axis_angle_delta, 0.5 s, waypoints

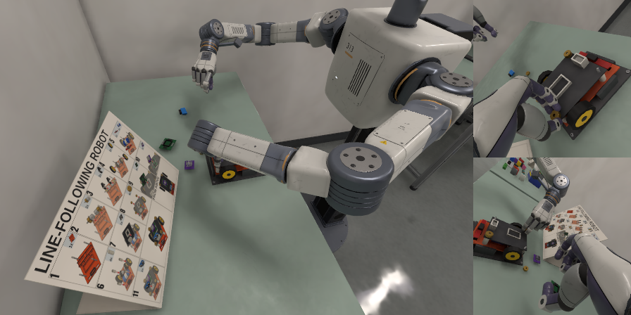R 538 -200 188, 12 31 -94, 35 87 34, 27, tips 17 18 106, 16 76 107, 6 44 74, -10 40 66, -22 39 59. L 553 49 88, 0 0 -100, 30 95 0, 11, tips 15 -33 124, 24 -57 125, 6 -60 125, -10 -43 56, -22 -42 51. Base. Camera 646 549 657, -20 -65 -73, -97 25 4

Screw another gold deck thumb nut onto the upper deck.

right position: 0.0 0.0 -0.1; rotation: 0.81 0.59 0.06 0.1; thumb: 0.0 0.0 0.0; middle: 0.0 0.0 0.0; ring: 0.0 0.0 0.0; little: 0.1 0.0 0.0
left position: 0.2 0.1 -0.1; rotation: 0.00 0.00 -1.00 64.6; gripper: 0.0; thumb: 0.0 -1.6 -0.5; index: -0.2 0.8 -0.3; middle: 0.0 0.8 -0.3; ring: 0.0 0.0 0.0; little: 0.1 0.0 0.1
base: 0.0 0.0 0.0
